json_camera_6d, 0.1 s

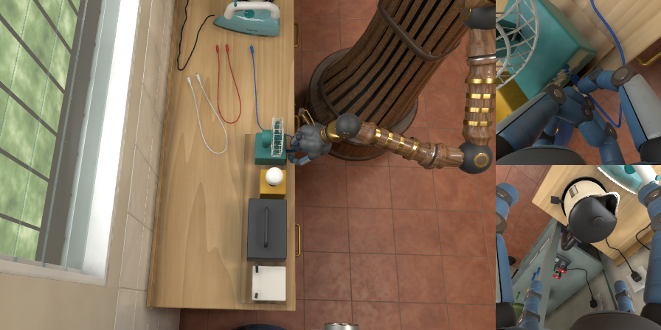R 72 -882 1560, -5 34 94, -99 -14 -1, 195, tips 0 -110 179, 109 0 179, 0 109 179, -109 0 179. L 164 -56 1600, -54 24 81, 7 -94 32, 18, tips 0 12 166, -26 0 111, 0 -25 179, 16 0 142. Base. Camera 1560, 1 -31 -95
{"right": {"position": [0.072, -0.882, 1.560], "rotation": [-0.127, 0.932, -0.340, -0.990, -0.138, -0.006], "gripper": 0.195, "thumb": [0.000, -0.110, 0.179], "index": [0.109, 0.000, 0.179], "middle": [0.000, 0.109, 0.179], "ring": [-0.109, 0.000, 0.179]}, "left": {"position": [0.164, -0.056, 1.600], "rotation": [-0.837, -0.231, -0.495, 0.068, -0.943, 0.325], "gripper": 0.018, "thumb": [0.000, 0.012, 0.166], "index": [-0.026, 0.000, 0.111], "middle": [0.000, -0.025, 0.179], "ring": [0.016, 0.000, 0.142]}, "base": [0.000, 0.000, 0.000]}

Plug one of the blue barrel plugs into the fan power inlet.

{"right": {"position": [0.073, -0.882, 1.560], "rotation": [-0.128, 0.931, -0.341, -0.990, -0.138, -0.006], "gripper": 0.195, "thumb": [0.000, -0.110, 0.179], "index": [0.109, 0.000, 0.179], "middle": [0.000, 0.109, 0.179], "ring": [-0.109, 0.000, 0.179]}, "left": {"position": [0.169, -0.057, 1.605], "rotation": [-0.829, -0.216, -0.516, -0.021, -0.909, 0.416], "gripper": 0.017, "thumb": [0.000, 0.012, 0.166], "index": [-0.026, 0.000, 0.113], "middle": [0.000, -0.024, 0.178], "ring": [0.022, 0.000, 0.134]}, "base": [0.000, 0.000, 0.000]}
